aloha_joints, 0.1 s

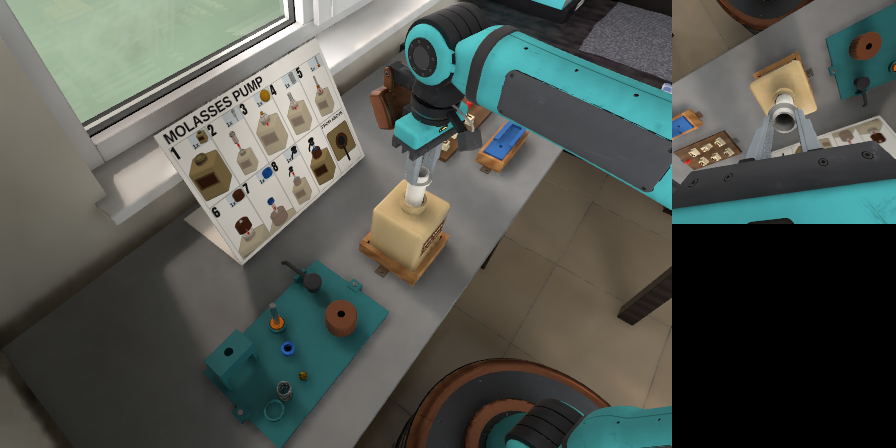R joints 2 -14 108 -1 86 -2, 511 -18 229, 0 -2 -100, 0 100 -2, 31. Camera 217 403 725, 47 -38 -79, -63 -78 0
[0.033, -0.246, 1.887, -0.016, 1.500, -0.033, 0.28]

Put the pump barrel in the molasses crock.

[0.033, -0.247, 1.950, -0.017, 1.438, -0.032, 0.19]
